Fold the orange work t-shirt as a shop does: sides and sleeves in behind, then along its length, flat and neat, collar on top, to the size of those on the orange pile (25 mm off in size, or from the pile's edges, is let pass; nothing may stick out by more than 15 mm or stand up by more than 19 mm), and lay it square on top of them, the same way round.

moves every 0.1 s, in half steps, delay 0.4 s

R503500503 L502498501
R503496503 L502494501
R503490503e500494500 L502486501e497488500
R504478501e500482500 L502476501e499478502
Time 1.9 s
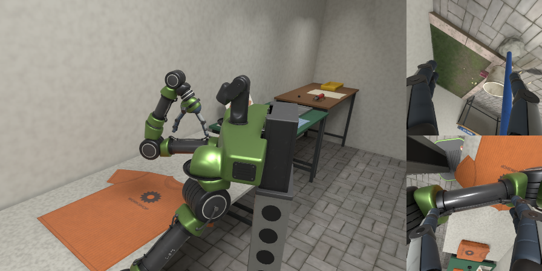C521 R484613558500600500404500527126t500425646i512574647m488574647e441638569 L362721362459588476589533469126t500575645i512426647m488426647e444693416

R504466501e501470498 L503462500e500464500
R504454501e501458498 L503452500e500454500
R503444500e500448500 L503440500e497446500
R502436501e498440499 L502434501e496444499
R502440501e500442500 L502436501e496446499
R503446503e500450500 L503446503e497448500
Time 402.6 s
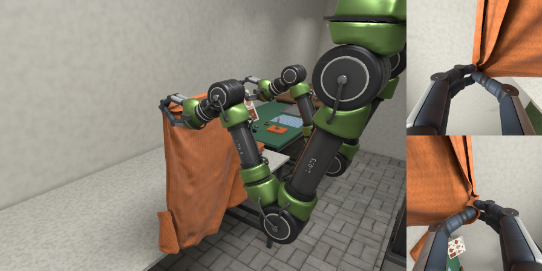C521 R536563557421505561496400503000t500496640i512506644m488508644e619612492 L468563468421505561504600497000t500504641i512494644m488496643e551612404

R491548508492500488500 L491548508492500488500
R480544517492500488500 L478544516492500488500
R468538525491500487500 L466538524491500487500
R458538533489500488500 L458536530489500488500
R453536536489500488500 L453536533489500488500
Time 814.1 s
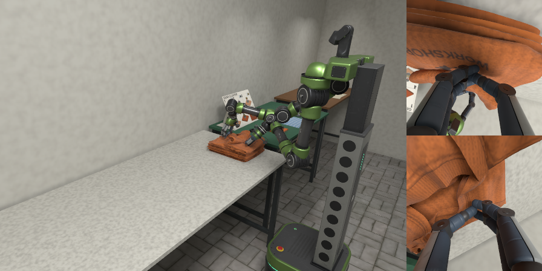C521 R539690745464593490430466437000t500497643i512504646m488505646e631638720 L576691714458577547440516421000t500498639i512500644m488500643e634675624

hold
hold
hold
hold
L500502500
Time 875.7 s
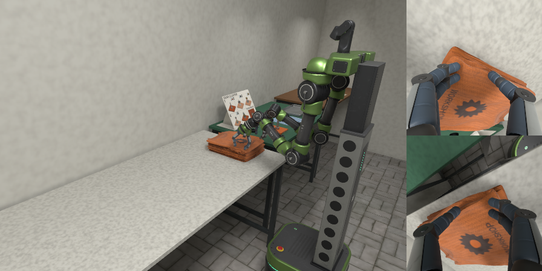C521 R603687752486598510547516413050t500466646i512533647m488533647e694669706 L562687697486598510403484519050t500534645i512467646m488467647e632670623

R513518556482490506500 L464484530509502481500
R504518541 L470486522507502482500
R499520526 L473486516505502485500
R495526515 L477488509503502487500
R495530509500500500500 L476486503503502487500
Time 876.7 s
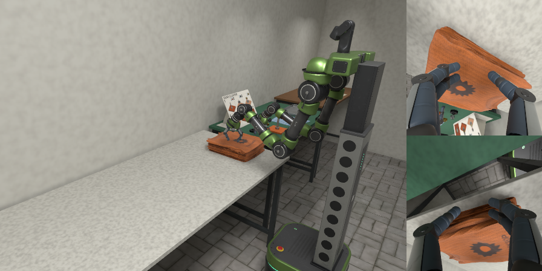C521 R604693768482598493555504416050t500466646i512533647m488533647e691669712 L550680707510597520402506520050t500534645i512467646m488467647e616665637

hold
hold
L501498498
R497498495
R489498485499500502500
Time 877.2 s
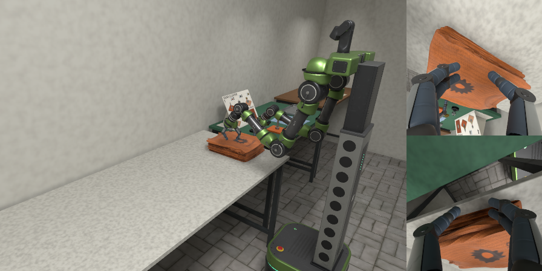C521 R603697769482598493555504416050t500466646i512533647m488533647e692669711 L548679706515597521403510521050t500534645i512467646m488467647e612664639

R484498478
R483498477
R484498481
R489498485
hold
R497498495
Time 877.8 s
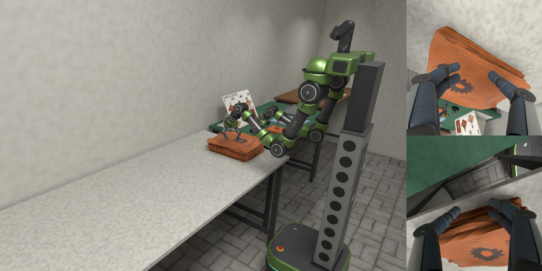C521 R602697767481598492555504416050t500466646i512533647m488533647e691669711 L548679706515597521403510521050t500534645i512467646m488467647e612664639

R502498501
R509500511
R516500519
R519500521
R509498526
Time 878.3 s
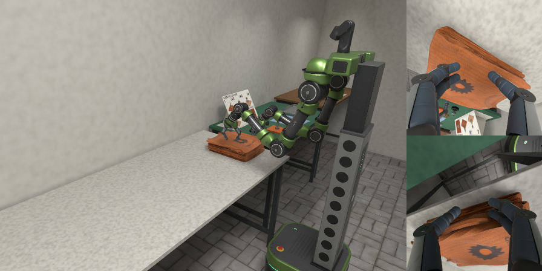C521 R599697764481598492555504416050t500466646i512533647m488533647e691669711 L548679706515597521403510521050t500534645i512467646m488467647e612664639

R489498528
R471498530
R460498531
R463500524
R474498509
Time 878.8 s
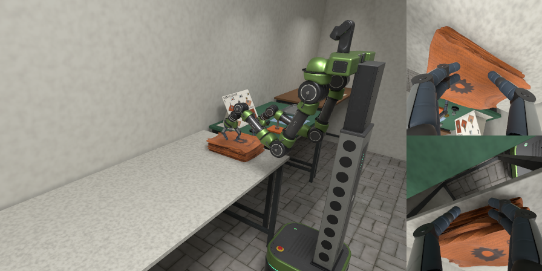C521 R602697769481598492555504416050t500466646i512533647m488533647e691669712 L548679706515597521403510521050t500534645i512467646m488467647e612664639

R484498494
R486498483
R487498478
R487498481
R492498485
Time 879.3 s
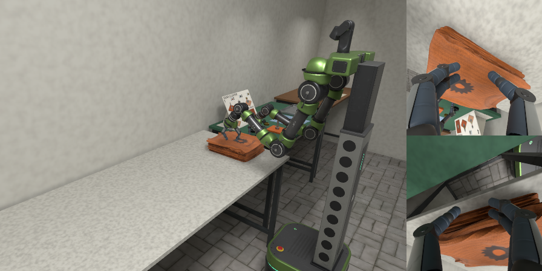C521 R594697773481598492555503416050t500466646i512533647m488533647e684667716 L548679706515597521403510521050t500534645i512467646m488467647e612664639

hold
R503498500
R511498509
R514498517
R519500521
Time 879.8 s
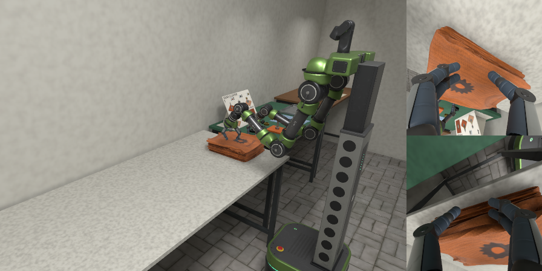C521 R592697770481598492555504416050t500466646i512533647m488533647e683667716 L548679706515597521403510521050t500534645i512467646m488467647e612664639

R509500526
R488500529
R468498533
R457498534
R461498527
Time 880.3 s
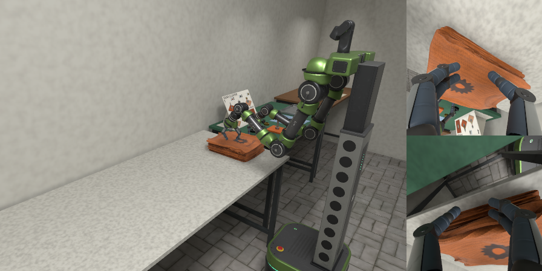C521 R594697773481598492555504416050t500466646i512533647m488533647e684667716 L548679706515597521403510521050t500534645i512467646m488467647e612664639

R472498511
R482498493
R487496481
R487496478
R487498481
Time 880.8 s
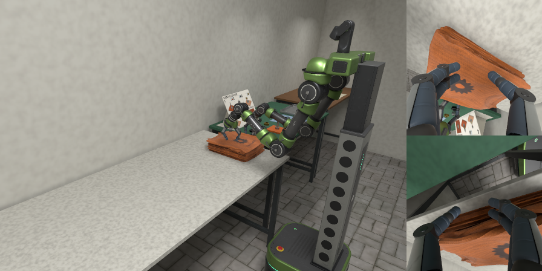C521 R587697780481598492555503416050t500466646i512533647m488533647e678664721 L548679706515597521403510521050t500534645i512467646m488467647e612664639

R491498487
hold
R501498498
R507498504
R514500512
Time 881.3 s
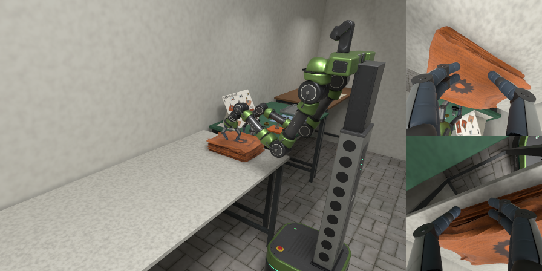C521 R584697776481598492555504416050t500466646i512533647m488533647e676663721 L548679706515597521403510521050t500534645i512467646m488467647e612664639

R519500521
R519500524
hold
hold
hold
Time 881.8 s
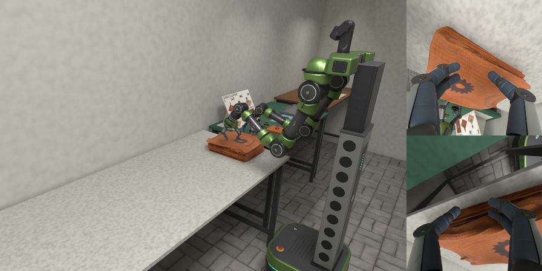C521 R585697777481598492555504416050t500466646i512533647m488533647e676664721 L548679706515597521403510521050t500534645i512467646m488467647e612664639

hold
R500478494501500498500t500499500i500501500m500501500 L502492504496500502500t500501500i500499500m500499500
R498456490501502496500t500497500i500502500m500502500 L502486510492500503500t500503500i500498500m500498500
R496440486502502494500 L503480515489500506500
R495438485502504494500t500497500i500503500m500503500 L503480518489498506500t500503500i500497500m500497500
R493442481501504493500 L504480517489498506500
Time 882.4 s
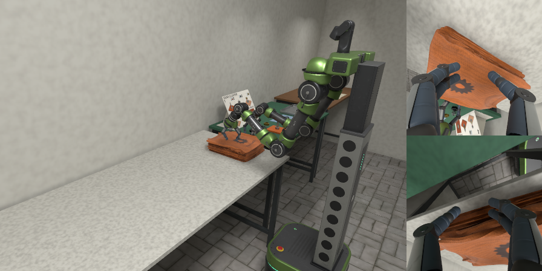C521 R587697780481598492555504416050t500466646i512533647m488533647e677664722 L548679706515597521403510521050t500534645i512467646m488467647e612664639

R491444479501504493500t500496500i500504500m500504500 L503478515489498506500t500504500i500496500m500496500
R491446477502502491500t500497500 L501478514491500508500
R491448474502502491500t500496500i500504500m500504500 L501478514491500508500t500504500i500496500m500496500
R489450472505502491500t500497500i500503500m500503500 L500478516492500506500i500497500m500497500
R489452470505504491500t500496500i500504500m500504500 L500478516492500506500t500504500i500496500m500496500
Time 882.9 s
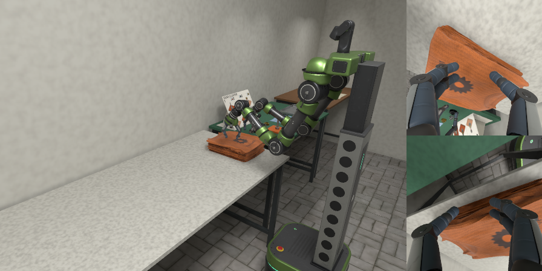C521 R586687777485599494553503415056t500463646i512536647m488536647e673662723 L548676709511598514402508519056t500537645i512464646m488464647e611662643

R488454465505504491500i500504500m500504500 L498478514492500506500i500496500m500496500
R486456464504504490500t500496500i500504500m500504500 L498478514492500506500t500503500i500496500m500496500
R486458461502504491500t500496500i500504500m500504500 L498478514492500506500t500503500i500496500m500496500
R484458460502504491500t500496500i500504500m500504500 L498478514493500505500t500504500i500496500m500496500
R484462457502504491500t500497500i500504500m500504500 L498478514493500505500t500504500i500496500m500496500
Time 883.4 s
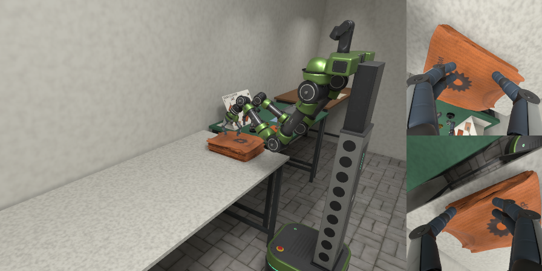C521 R583677772490599496552502414066t500458646i512541647m488541647e667660723 L548671712506600508402505519066t500542645i512459646m488459647e609660648

R484464457505502491500t500498500 L498478514493500505500
R489476467
R494486482t500499500 L499490504497500503500
hold
hold
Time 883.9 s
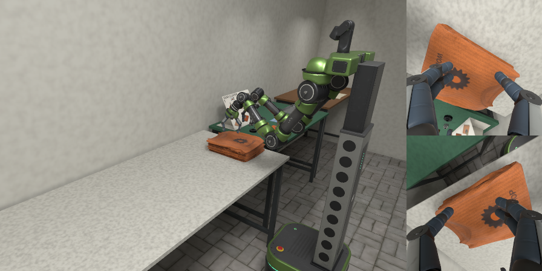C521 R580668765497600499549501413077t500452646i512546647m488546647e659656721 L547667716502600502402502519077t500547645i512454646m488454647e608657653

hold
hold
hold
hold
R504500498
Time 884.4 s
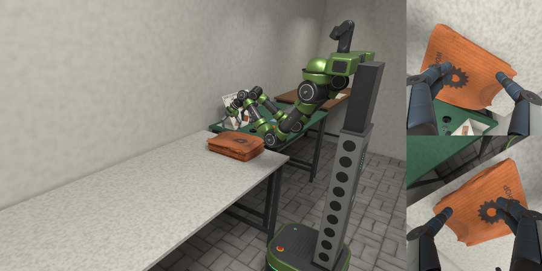C521 R579665761500600501549501413079t500451646i512548647m488548647e657655720 L546665717500600500402500519079t500549645i512452646m488452647e607656655

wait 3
R527522518496498505500t500503500i500497500m500497500
R552544537495496509500t500507500i500496500m500495500
R572562549494496513500t500503500i500498500m500497500
R574566548494494516500t500505500i500496500m500495500
R567566542493494518500t500504500i500495500m500495500
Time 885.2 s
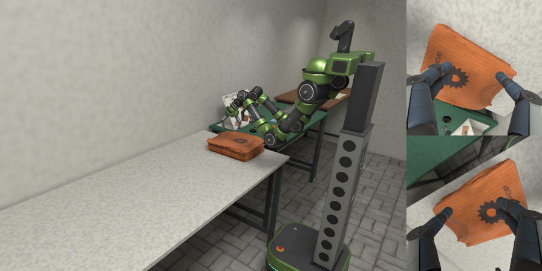C521 R579666761499600500549501413079t500452646i512547647m488547647e658656720 L546665717500600500402500519079t500549645i512452646m488452647e607656655

R556566533493494518500t500505500
R545566521494494516500t500505500i500495500m500495500
R536566510495494515500t500505500i500495500m500495500
R527570499496496510500i500495500m500495500
R518572494t500505499
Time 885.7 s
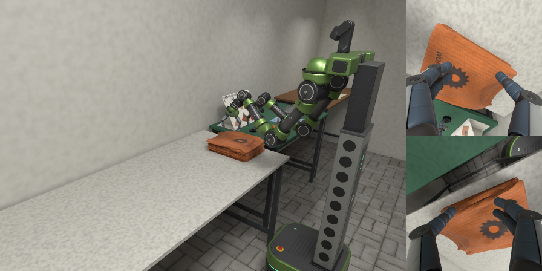C521 R592678770490599495552501415066t500458646i512542647m488541647e672662720 L547665717500600500402500519079t500549645i512452646m488452647e607656655

R514566493t500515497i500489498m500489498
R508554491t500503499i500497499m500497499
R499532483t500498501i500499500
R490512475m500503501
R485496474
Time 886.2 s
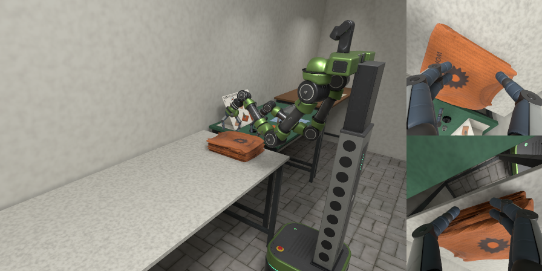C521 R598693772482598492555503416052t500466645i512536647m488535647e685667716 L547665717500600500402500519079t500549645i512452646m488452647e607656655

R486490477
R487486481t500499500
R490484484
R492484485
R493484486
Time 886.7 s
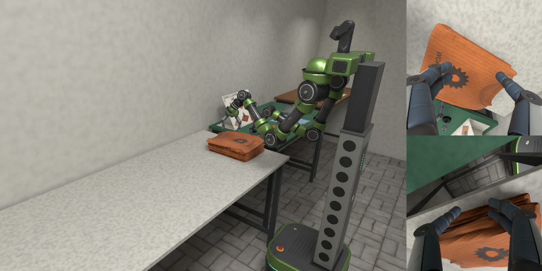C521 R597698768482598492555503416049t500467646i512533646m488533647e688668714 L546665717500600500402500519079t500549645i512452646m488452647e607656655

R495488490
R500492497
R505496510
R510494522
R514494533
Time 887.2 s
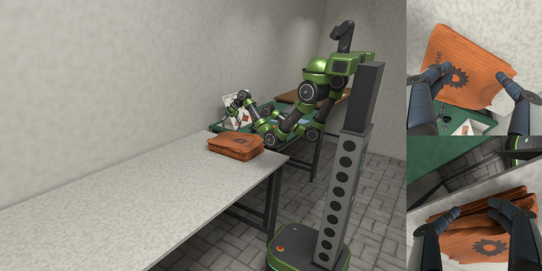C521 R595695765482598492555503416050t500466646i512533646m488533647e686667713 L546665717500600500402500519079t500549645i512452646m488452647e607656655

R513494537
R500504537
R487514534
R478522529
R476524522
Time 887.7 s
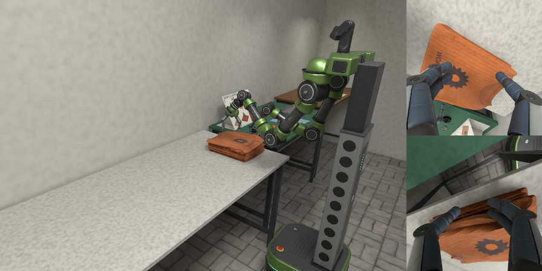C521 R596694769482598492555503416050t500466646i512533646m488533647e685667715 L546665717500600500402500519079t500549645i512452646m488452647e607656655

R475514505
R478504486
R481494476
R486490477
R487486481
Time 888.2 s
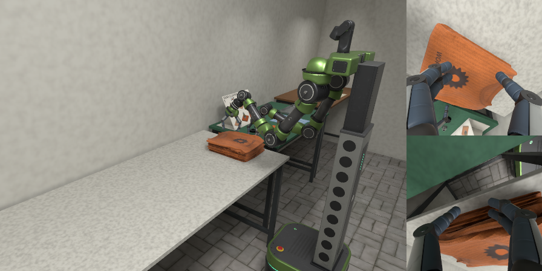C521 R593698775482598492555503416050t500466646i512533646m488533647e682666718 L546665717500600500402500519079t500549645i512452646m488452647e607656655

R491484487
R492484488
R494484489
hold
hold
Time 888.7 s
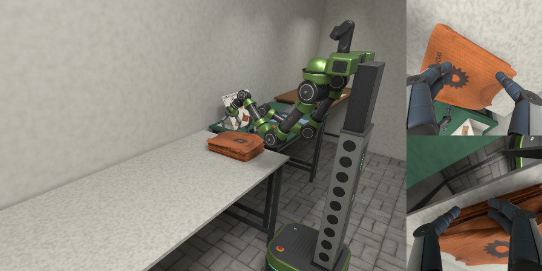C521 R589697772482598492554503416050t500466646i512533646m488533647e680666718 L547665717500600500402500519079t500549645i512452646m488452647e607656655

R506494502
R511490509
R519486521
R523482528
R519484524
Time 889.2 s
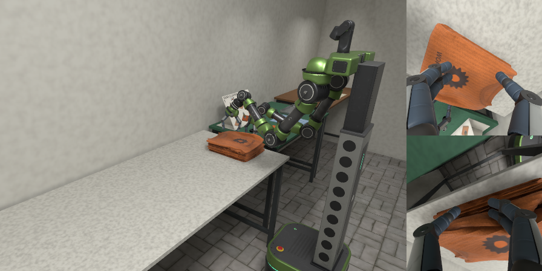C521 R588695770482598492555503416050t500466646i512533646m488533647e679665718 L546665717500600500402500519079t500549645i512452646m488452647e607656655

hold
hold
hold
hold
R503480479504494495500
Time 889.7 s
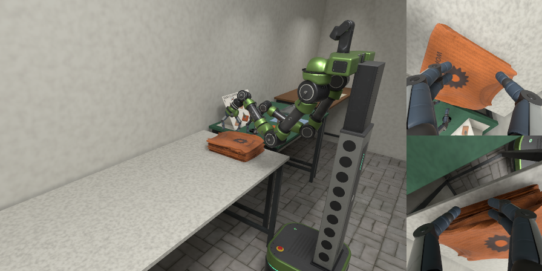C521 R591692775482598492554503416050t500466646i512533646m488533647e680665719 L546665717500600500402500519079t500549645i512452646m488452647e607656655

R504464461507490492500
R503456447508486488500
R503462447509484487500
R502474449509486487500
R501484450508488488500
R501492453505488488500
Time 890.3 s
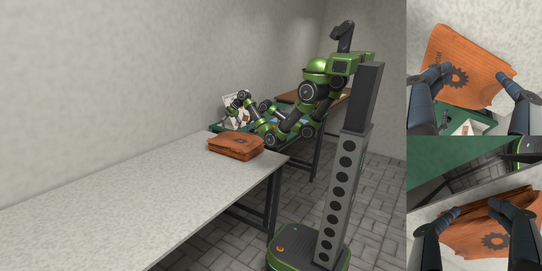C521 R592687770486599494558503419050t500466646i512533646m488533647e679665718 L546665717500600500402500519079t500549645i512452646m488452647e607656655

R500494455504490490500
R500496457504490490500
R500496460504490490500
R499498470504492493500
hold
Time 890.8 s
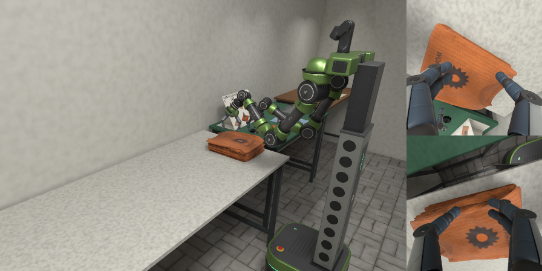C521 R592684760495600498566502425050t500466646i512533646m488533647e678665715 L546665717500600500402500519079t500549645i512452646m488452647e607656655

hold
hold
hold
R500500494 L523516483500508500500t500497500i500502500m500502500
R498500490 L544536467500516500500t500489500i500508500m500508500
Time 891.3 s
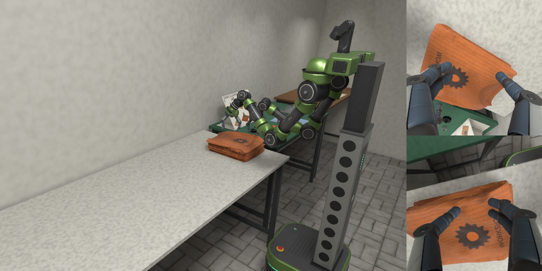C521 R591684755500600500569500428050t500466646i512533646m488533647e677665714 L546665717500600500402500519079t500549645i512452646m488452647e607656655

R495500488 L559552456500522500500t500494500i500505500m500505500
R496500489 L559554456500524500500t500495500i500505500m500505500
R498500490 L548556462500522500500t500496500i500503500m500503500
R498502493 L539558470500522500500t500489499i500508500m500508500
R500504494 L530560478500522500500t500497500i500505500m500505500
R500508497 L522562484500522500500t500493499i500506499m500506499
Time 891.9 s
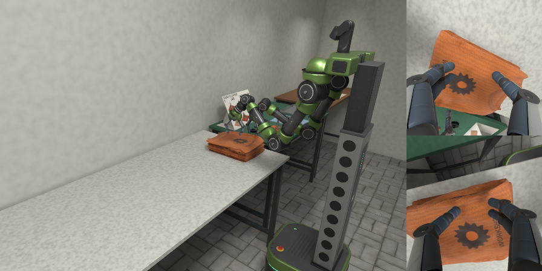C521 R591684754500600500569500428050t500466646i512533646m488533647e677665713 L554672711500600500404500529067t500541645i512458646m488458647e614662647

R503524500 L512562489500516500500t500484497i500514498m500514498
R506542502 L507562495t500498500i500502500m500502500
R508546507 L501554498t500505501i500499501m500499501
R509540508 L503544500i500496501m500496501
R508528509 L501532498
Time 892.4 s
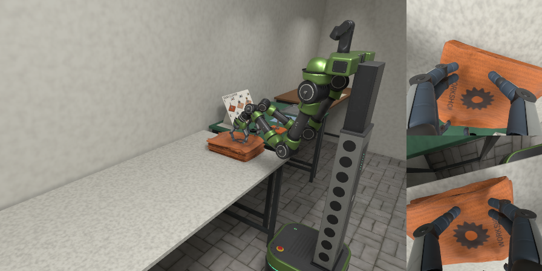C521 R590685753500600500569500428050t500466646i512533646m488533647e677665713 L560684707500600500409500542050t500533645i512465646m488465646e621666638

R508518507 L501522498
R505510504
R504502501 L501504498
R503488500 L501488498
R502474501 L503472500t500501501i500499501
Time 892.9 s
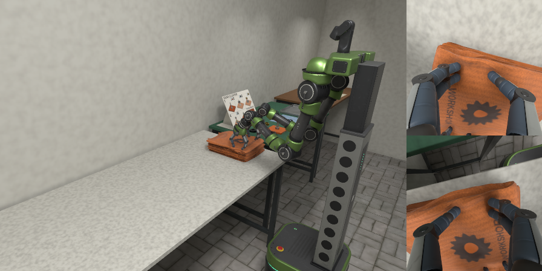C521 R592693754500600500570500428050t500466646i512533646m488533647e680666712 L560694707500600500410500544049t500534645i512467646m488467647e624667633

R502460501 L503458500
R499454502 L499450504
R486460504 L482458521
R470472511 L463470542
R456484517 L449484559
